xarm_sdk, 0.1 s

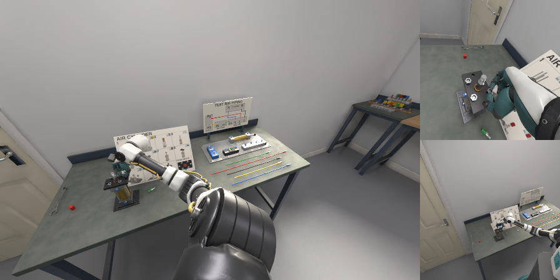R 556 -421 1020, 4 26 -96, 99 -15 0, 2, tips 17 36 106, 19 60 109, 7 45 63, -11 43 56, -22 42 51. Base. Head -74 35. Camera 16 -90 1564, 22 -79 -57, -96 -27 0
arm.set_servo_cartesian([555.6, -420.9, 1020.0, 179.8, -15.3, 81.2])
arm.set_gripper_position(15)
arm.move_thumb(16.9, 35.7, 106.2)
arm.move_index(18.5, 59.9, 108.6)
arm.move_middle(6.7, 44.8, 62.9)
arm.move_ring(-10.5, 42.9, 55.8)
arm.move_little(-22.2, 42.2, 51.0)
base.move(0.0, 0.0, 0.0)
head.move(-74.5, 34.8)

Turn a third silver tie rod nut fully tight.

arm.set_servo_cartesian([555.4, -421.7, 1020.0, 180.0, -15.3, 81.1])
arm.set_gripper_position(64)
arm.move_thumb(16.9, 31.6, 106.7)
arm.move_index(17.5, 64.5, 108.6)
arm.move_middle(6.7, 44.3, 63.5)
arm.move_ring(-10.7, 43.1, 55.5)
arm.move_little(-21.6, 41.8, 51.1)
base.move(0.1, 0.0, 0.0)
head.move(-74.4, 34.9)
